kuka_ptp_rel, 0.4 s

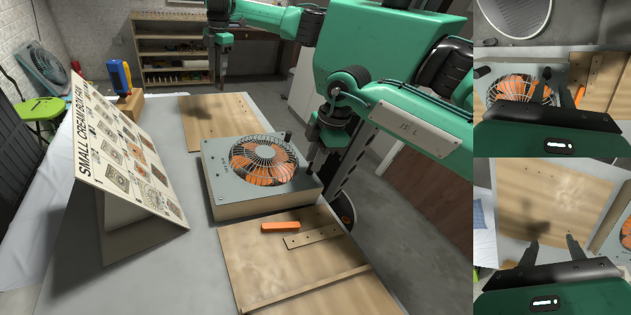R joints 92 69 -78 124 -82 101 -128, 453 -327 1016, 0 0 -100, -8 100 0, 58. L joints 81 42 -81 126 86 -96 52, 447 143 930, 0 0 -100, 50 86 0, 28. Torso joints 584. Base. Camera 882 344 1302, -48 -57 -66, -81 59 8

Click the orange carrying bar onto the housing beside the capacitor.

R: PTP_REL {A1 0.00, A2 0.06, A3 0.01, A4 0.04, A5 0.01, A6 -0.01, A7 -0.02}
L: PTP_REL {A1 0.07, A2 0.31, A3 0.84, A4 -14.06, A5 -0.92, A6 0.24, A7 -14.43}
